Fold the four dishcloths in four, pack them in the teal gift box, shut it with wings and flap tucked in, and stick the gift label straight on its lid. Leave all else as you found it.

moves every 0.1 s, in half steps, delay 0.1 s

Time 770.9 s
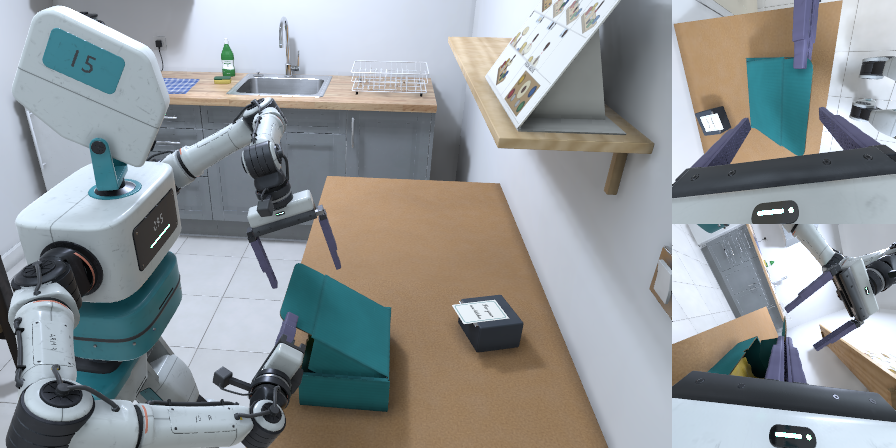C527 R484664472509500600548412495003e418630375 L491655494530595497405530494128e462592570

L500562500506520494500e511520502
L503564499505514496500e510518499
L513566498
L523566497
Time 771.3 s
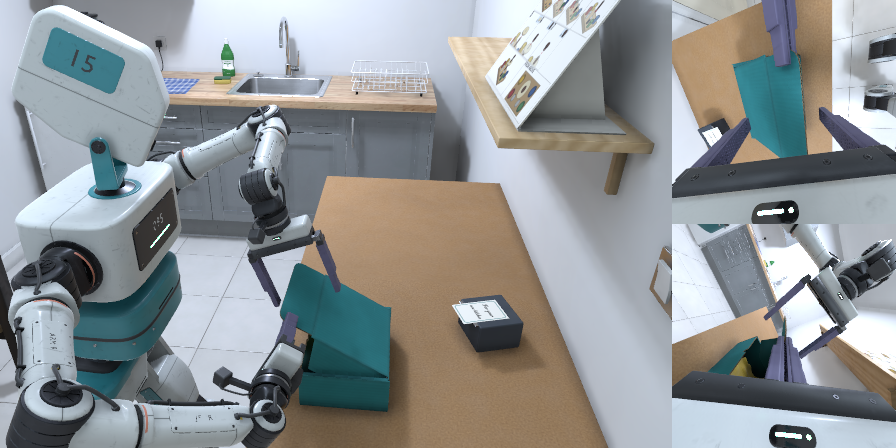C527 R484664473509500600548412495003e418630375 L491669494534594497406534508128e465597571

L530562497500500500500
L527552498
L513536498
L500520500
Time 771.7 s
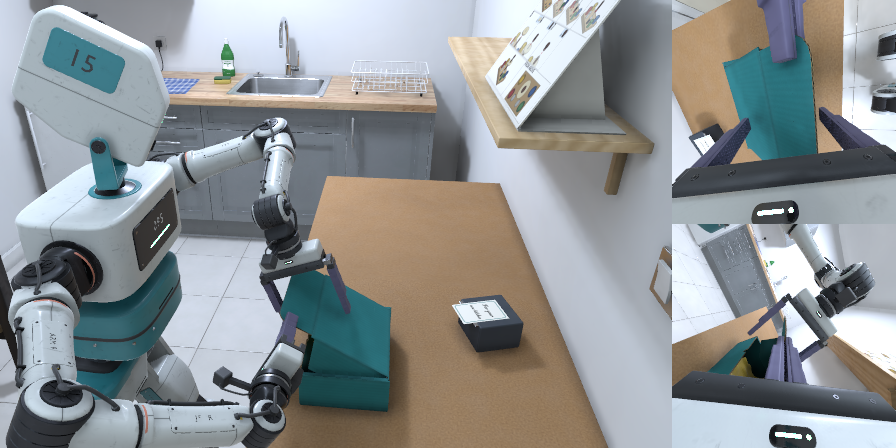C527 R484664473509500600548412495003e418630375 L497681493534594497406534509128e468604569

L494512501
L494506501
hold
hold
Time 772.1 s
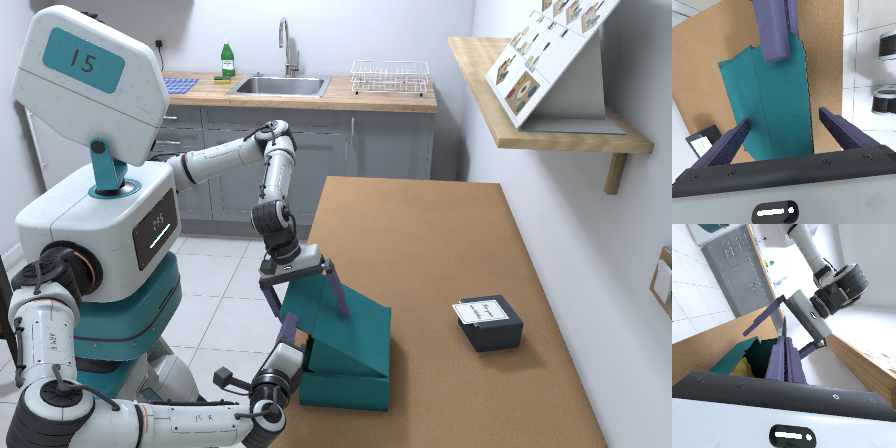C527 R484664472509500600548412495003e418630375 L496683494534594497406534509128e469606569

L500500500
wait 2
R500502500498500496500
R500504500498500492500
R497506501498500485500
R497510501497500477500
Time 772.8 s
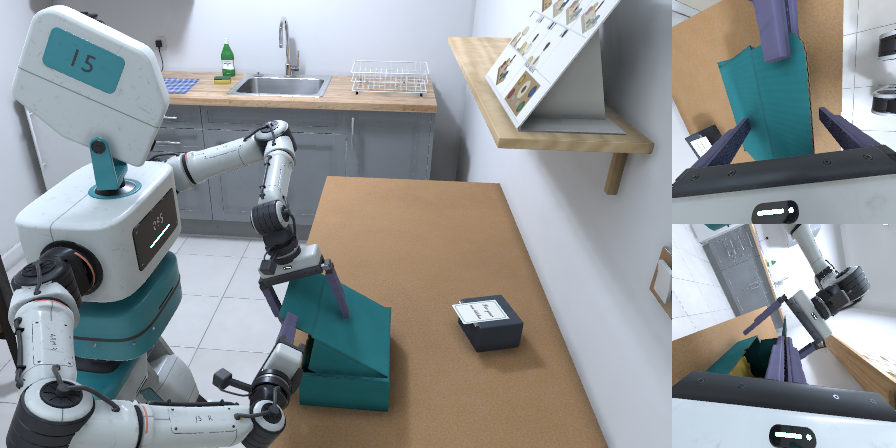C527 R484665473509500600544410496003e418630375 L496683494534594497406534508128e469606569

R496512500498500473500
R496514500497500470500
R497514501496500465500
R497516501495500462500
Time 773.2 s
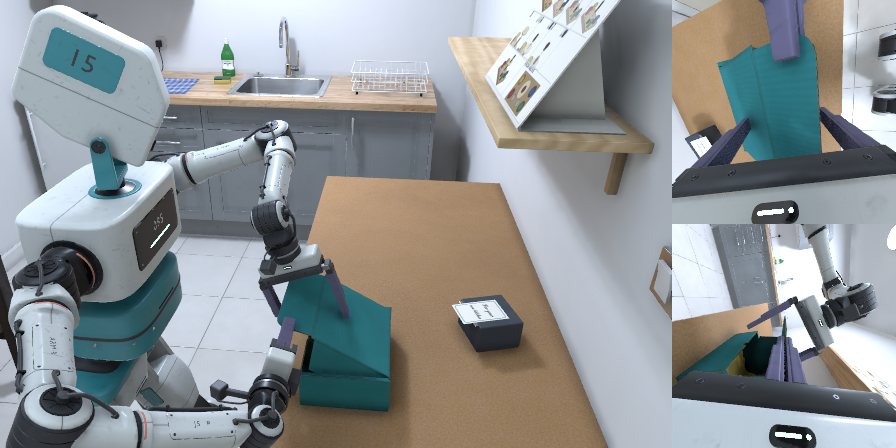C527 R483667473508500600525403498003e418633375 L496683494534594497406534508128e469606569

R499516502495502462500
R500516500497502463500
R500516500497502463500e503508502
R501516498495500462500
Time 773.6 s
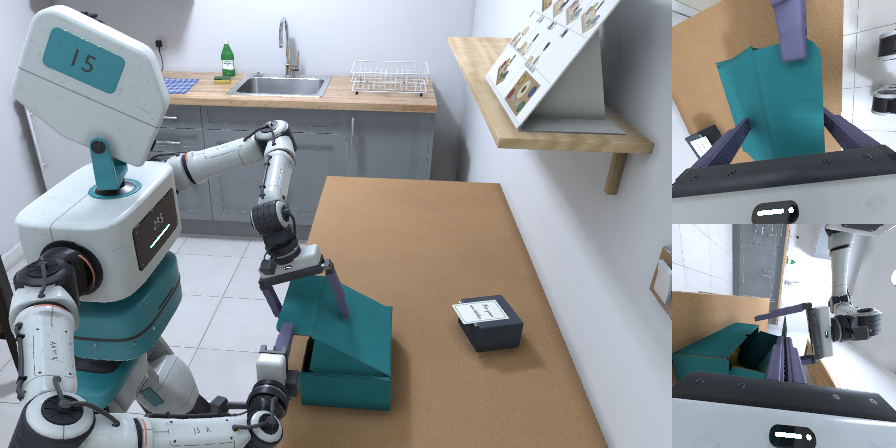C527 R482671473509500600498400500003e417636375 L496683494534594497406534508128e469606569

R503516499495500462500
R504516500496500460500
R504516500496502460500
R507516500497502463500
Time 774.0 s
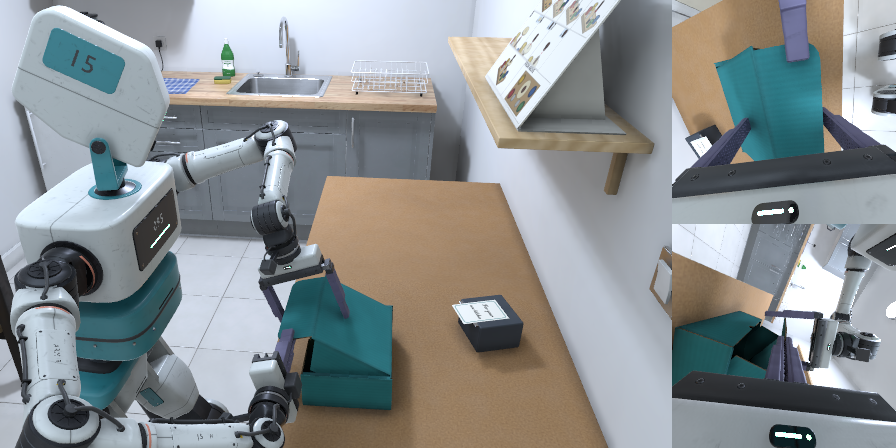C527 R483675473508500600470405502003e418638375 L496683493534594497406534508128e469606569

R507516500497500463500
R510514499495500462500
R510514499495500462500
R510512499495500462500
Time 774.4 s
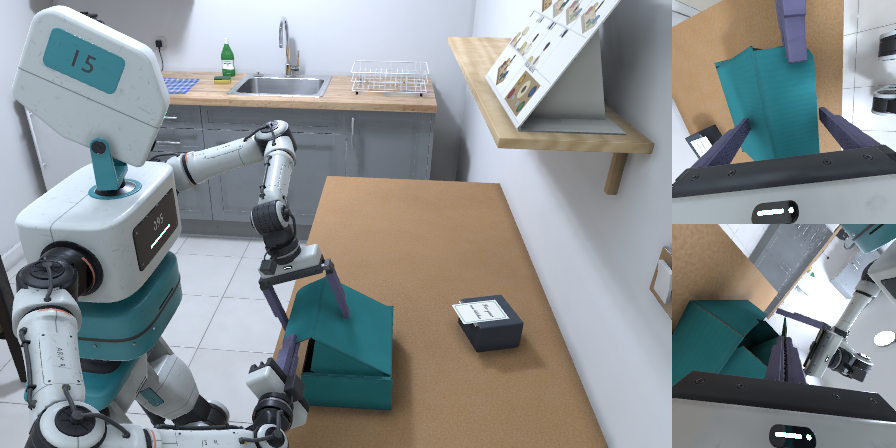C527 R484678472508500600445417505003e419642376 L496683494534594497406534508128e469606569

R510512499497502463500
R512512500497502463500e510506506
R512510500497500463500e512504507
R513508498498500466500e506512506
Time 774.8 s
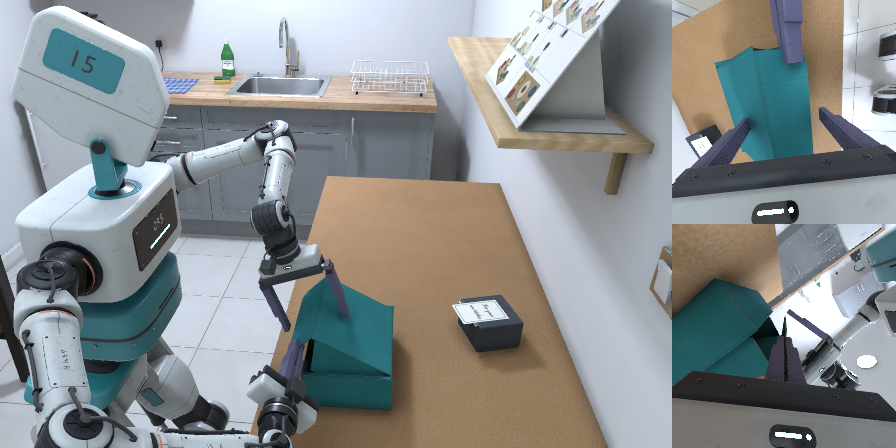C527 R487681472509500600424435507003e421644378 L496683494534594497406534508128e469606569

R510506499496500472500
R507504500497502477500
R504502500498502487500
R503502499
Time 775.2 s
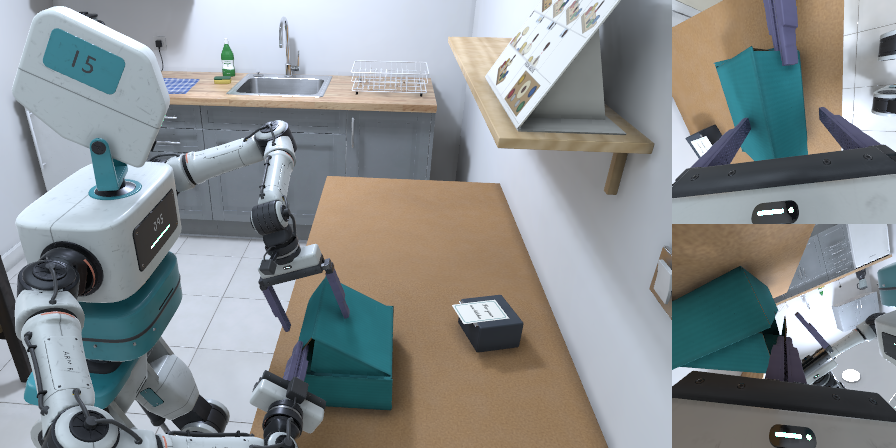C527 R489682472509500600414450508003e422646379 L496683494534594497406534508128e468606569

hold
hold
L500502500500500500494
hold
hold
R500500500499500497500
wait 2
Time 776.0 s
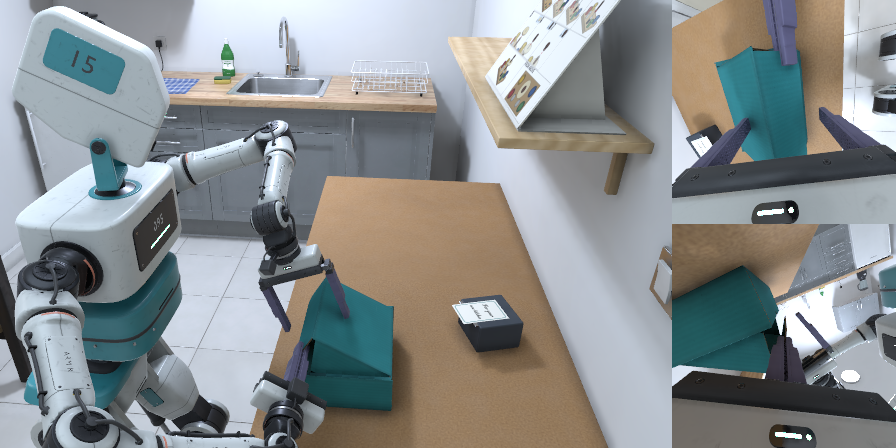C527 R489682472509500600413451508003e422647379 L496683493535594497407535508128e469606569

hold
hold
L497500501499500502494
L500498500500500504500e498494499
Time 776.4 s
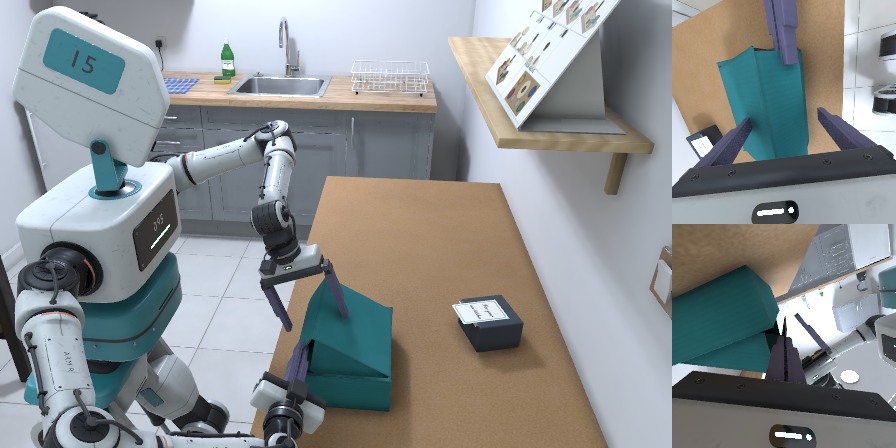C527 R489682472509500600413451508003e422647379 L496683494535594497407535508122e469606569

L503496499500500507494
L506496499502500508500
L506496499502500508494
L507496500500500507500
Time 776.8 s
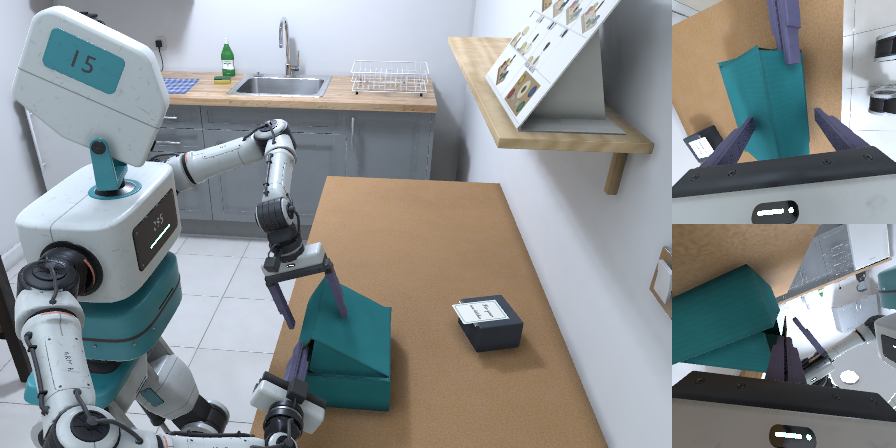C527 R489682472509500600413451508003e422646379 L497682493531595497405531508111e468605569

L507498500499500509494
L509496501502500508500
L507498500502500508494
L507496500500500507500
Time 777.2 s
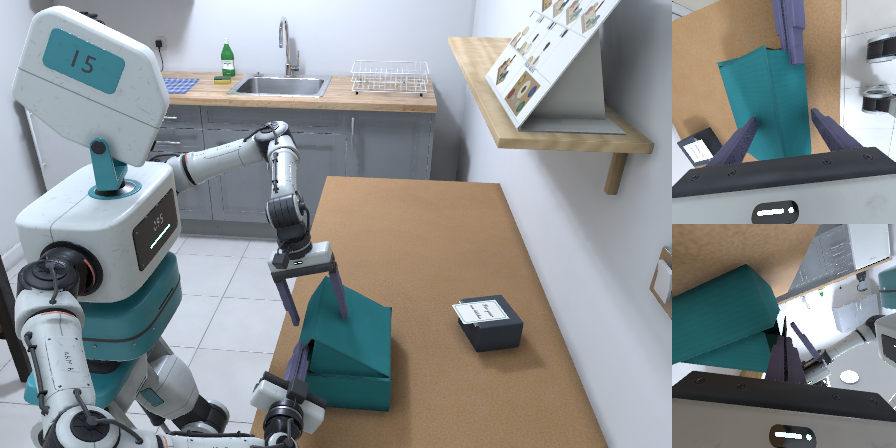C527 R489682472509500600413451508003e422646379 L498681493525597498404526509100e469606568

L507496500500500507494
L510496499500500507500
L507498500500500507495
R500500500 L504498500
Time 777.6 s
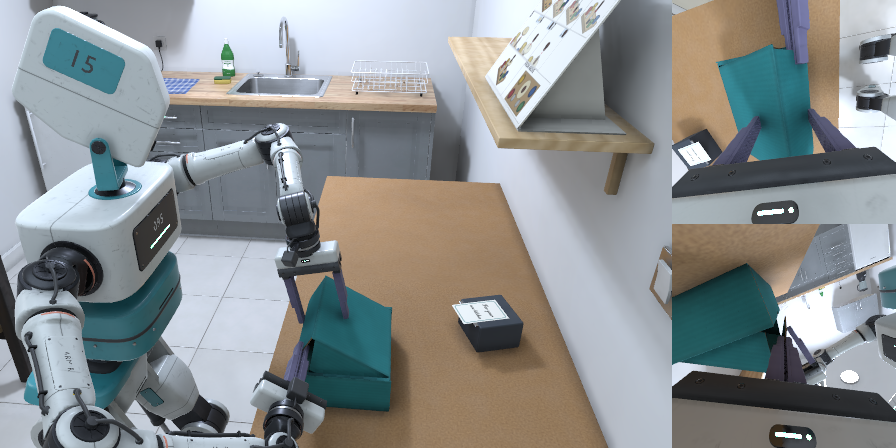C527 R489682472509500600413451508003e422646379 L500680493520598498402520509088e469607567

hold
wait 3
R500500500500500500512
hold
hold
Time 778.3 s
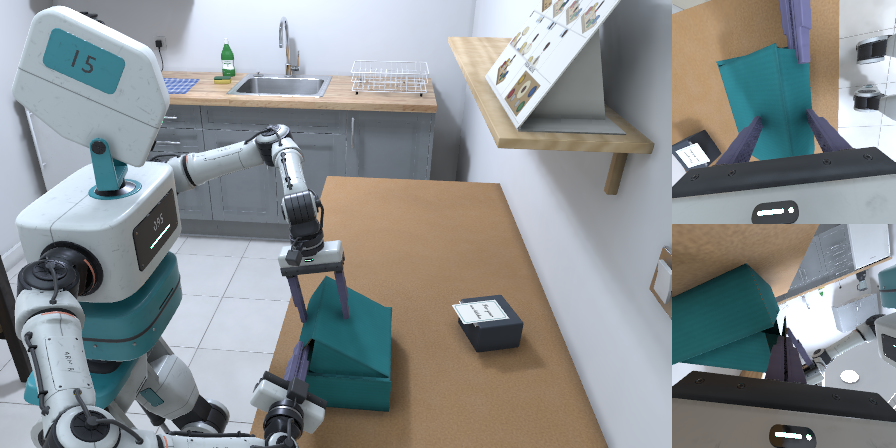C527 R489682472509500600413451508003e422646379 L500680493518598498402519509083e469608567

hold
hold
L503500499
R499500497 L503500499500500500497
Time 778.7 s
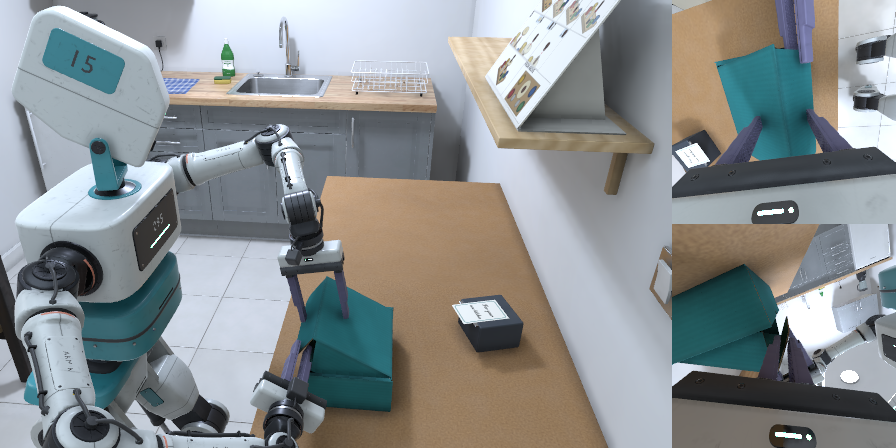C527 R489682472509500600413451508015e422646379 L500680493518598498402518509083e469608567

R498500487
R497500477
R496500465
R494498456
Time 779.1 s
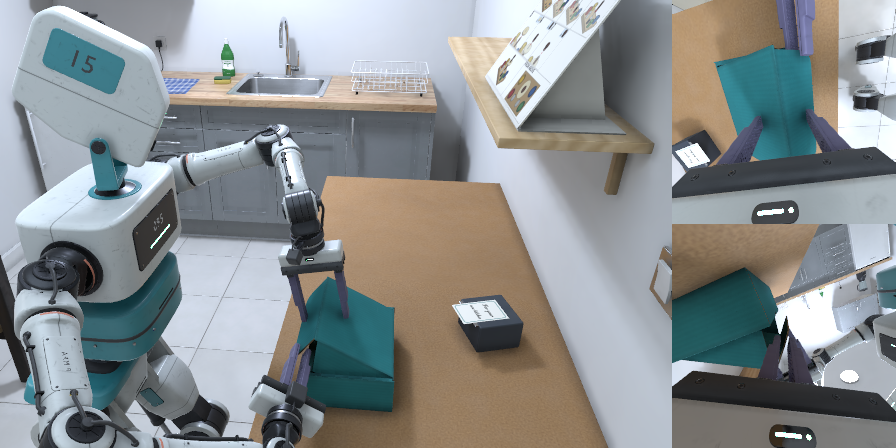C527 R488682469509500600413451508015e421646378 L500680493518598498402518509081e469608567

R493500454
R494502456500500500528
R492502463
R493504470500500500540
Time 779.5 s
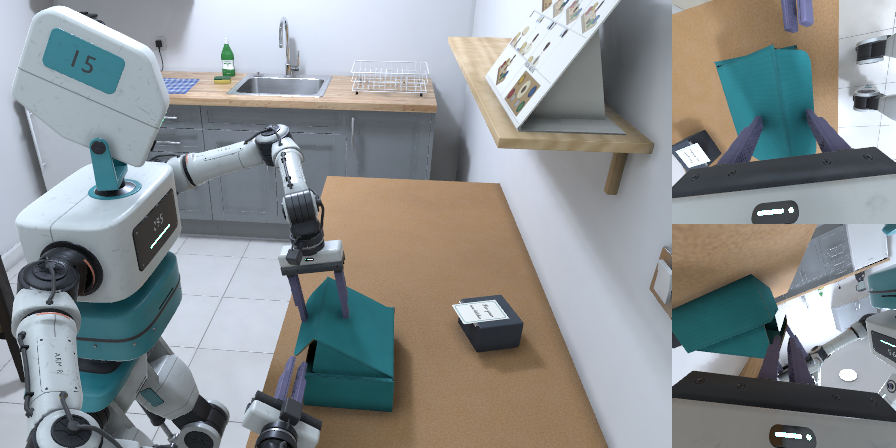C527 R487682459509500600413451508015e417645376 L500680493518598498402518509081e469608567

R492506479500500500540
R492506486500500500540
R495504492500500500537
hold
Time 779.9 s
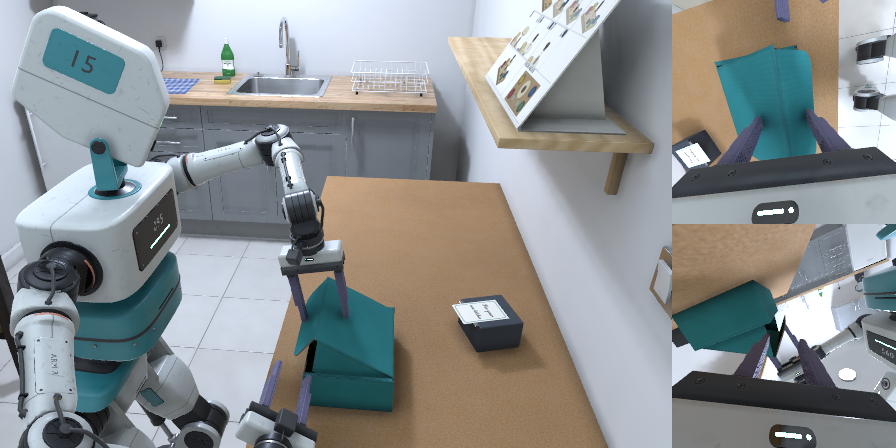C527 R485683454509500600413451508055e415645375 L500680493518598498402518509081e469608567

hold
hold
hold
hold
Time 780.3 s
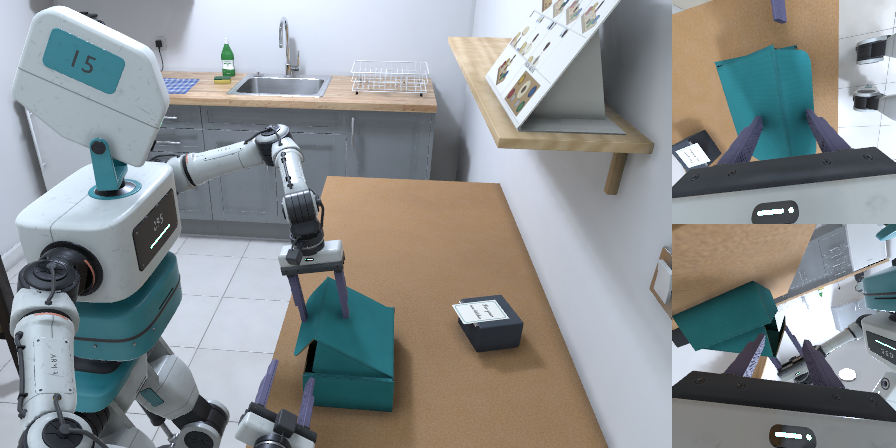C527 R485683454509500600413451508070e415645375 L500680493518598498402518509081e469608567

L500502500500500500496
hold
L503504499500500496494
L506506499499500490500
L506504499498500487494
L507502500498500487500
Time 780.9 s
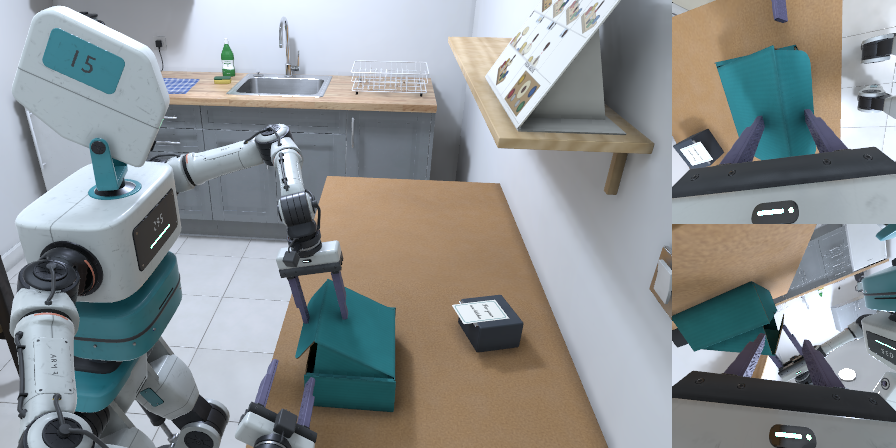C527 R485683454509500600413451508070e415645375 L501680493523597498403523508071e469607567

L507504500500500488497
L507504500499500490494
L506504499498500487496
L507504500498500487496
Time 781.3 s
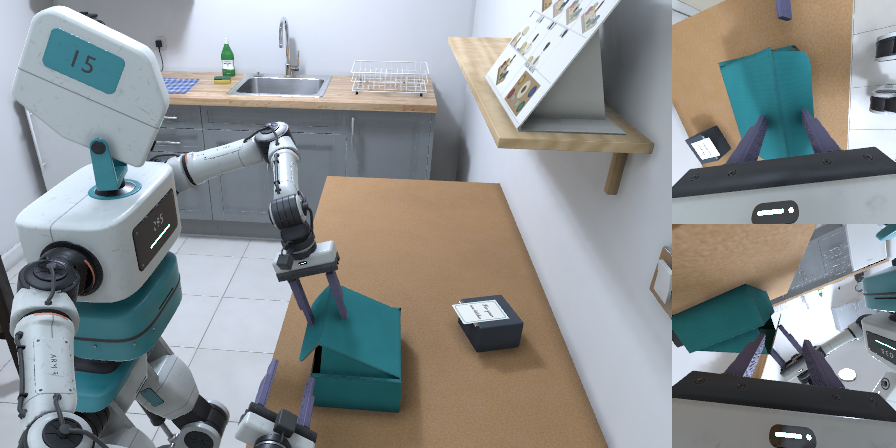C527 R485683454509500600413451508070e415645375 L502681493531595497405531508064e469606568

L507502500500500488500
L507502500499500490500
L504502500499500490500
L504502500499500490500e497490501
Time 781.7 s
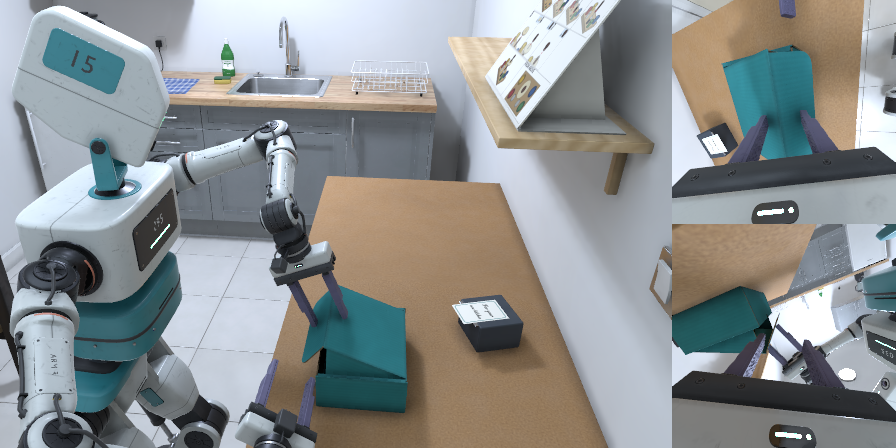C527 R485683454509500600413451508070e415645375 L503681493539592497408539508060e468606568

hold
hold
hold
hold
R510504504502500508494
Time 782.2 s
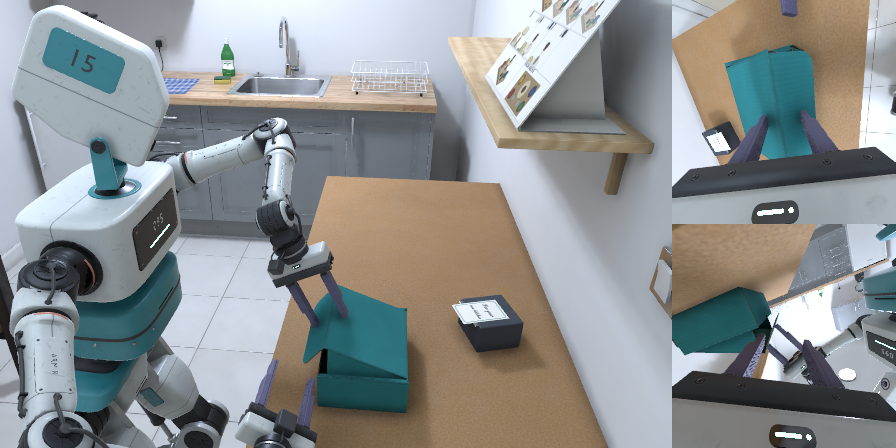C527 R485683454509500600413451508070e415645375 L503681493542591496410542508060e468604568

R518508509501500517500
R522512514503500523500
R526512516503500523500e532502517
R521512520502500520494
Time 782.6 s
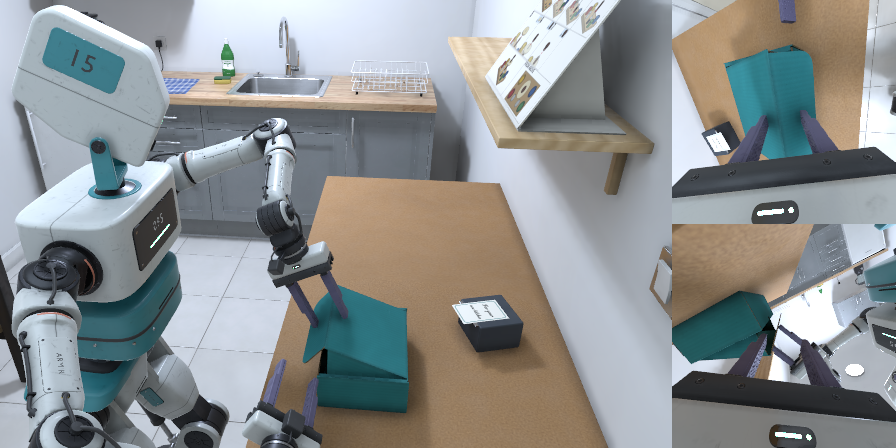C527 R488685456509500600419442507064e418646377 L503681493542591496409542508060e468604568

R516508519501500514500
R508504517500500507494
R505502519
R503500525500500500494
